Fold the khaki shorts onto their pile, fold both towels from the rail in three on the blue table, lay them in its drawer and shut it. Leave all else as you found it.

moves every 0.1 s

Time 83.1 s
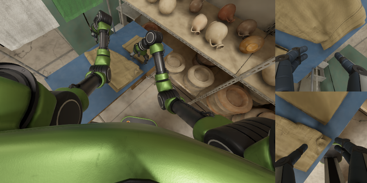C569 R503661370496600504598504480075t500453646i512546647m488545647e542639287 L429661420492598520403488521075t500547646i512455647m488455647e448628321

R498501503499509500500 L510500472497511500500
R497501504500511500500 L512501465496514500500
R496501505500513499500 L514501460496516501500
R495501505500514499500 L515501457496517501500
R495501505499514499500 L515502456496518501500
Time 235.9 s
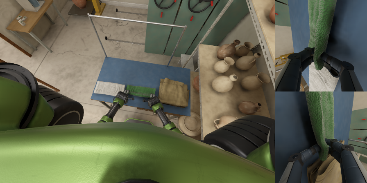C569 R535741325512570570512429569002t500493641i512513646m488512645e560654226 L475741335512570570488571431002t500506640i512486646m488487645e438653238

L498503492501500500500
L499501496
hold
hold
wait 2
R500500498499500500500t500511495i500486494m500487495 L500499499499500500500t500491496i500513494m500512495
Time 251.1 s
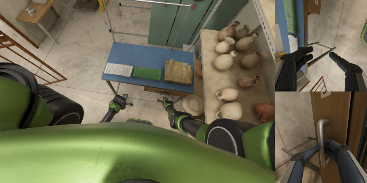C569 R574772338514553583509415553000t500495643i512505645m488505645e559652259 L471730317511579560487561422042t500530646i512471647m488471646e429648223

R497498483
R496498479
R495498475
R495498471499500500500
R494498469
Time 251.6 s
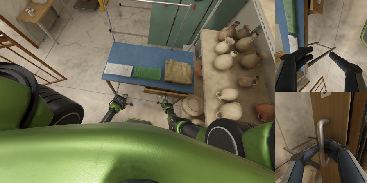C569 R573772332514554583509416553000t500495643i512505645m488505645e558654250 L471730317511579560487561422042t500530646i512471647m488471646e429648224

R494498467
R494498466499500500500
R494498466
R494498466
R494498466499500500500
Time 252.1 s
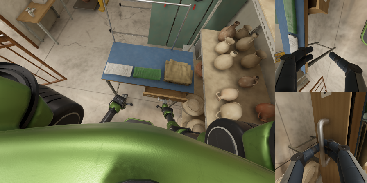C569 R571772323514555582509416554000t500496643i512505645m488505645e555655238 L471730317511579560487561422042t500530646i512471647m488471646e430648224

R494498466i500485492m500485492
R494498466
R494498466499500500500
R494497466
R494497466
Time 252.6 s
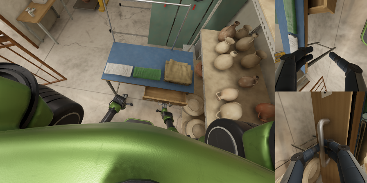C569 R569772311514556582509417555000t500496643i512505645m488505645e553654228 L471730317511579560487561422042t500530646i512471647m488471646e430648224

R494497466499500500500
R494497466
R494498467
R495498469499500501500
R495497473
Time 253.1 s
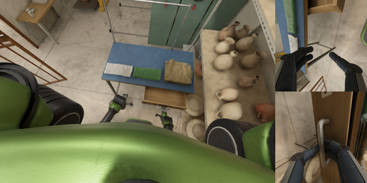C569 R567772301514557581510418556000t500496643i512504645m488504645e552653220 L471730317511579560487561422042t500530646i512471647m488471646e430648224

R496497476
R496497480
R497498484
hold
hold
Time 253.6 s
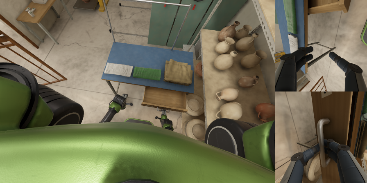C569 R566772295514557581510418556000t500496643i512504645m488504645e551652215 L471730317511579560487561422042t500530646i512471647m488471646e430648224

hold
hold
R498497490499500500500
R498497486498500500500
R497497483
R497497482
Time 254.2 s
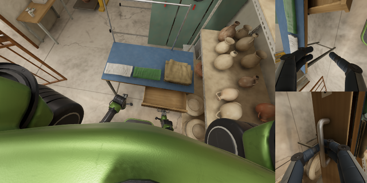C569 R566772293514558580510419558000t500496643i512504645m488504645e550652214 L472730317511579560487561422042t500530646i512471647m488471646e430648224

R497497482
R497497482
R497497482
R497498481
R496498481
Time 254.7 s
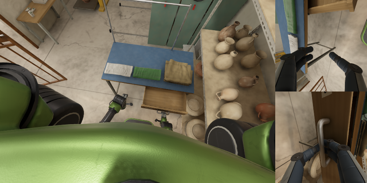C569 R565772288514559580510419558000t500496643i512504645m488504645e549651211 L472730317511579560487561422042t500530646i512471647m488471646e430648224

R497497482
R497497485
hold
hold
hold
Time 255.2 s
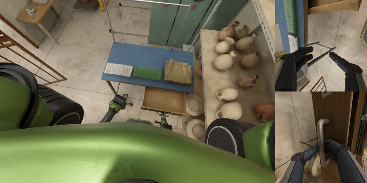C569 R564772285514559580510419558000t500496643i512504645m488504645e549650209 L472730317511579560487561422042t500530646i512471647m488471646e430648224

hold
R498497491
R498497488
R497497484
R497497483
R497497482
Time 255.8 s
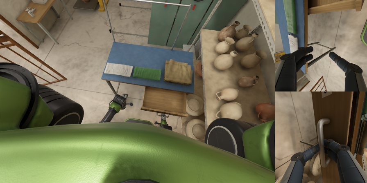C569 R564772282514559580510419558000t500496643i512504645m488504645e548650207 L472730317511579560487561422042t500530646i512471647m488471646e430648224

R497497483
R497498482
R496497482
R496497482t500518490m500485492
R497497483e491495490
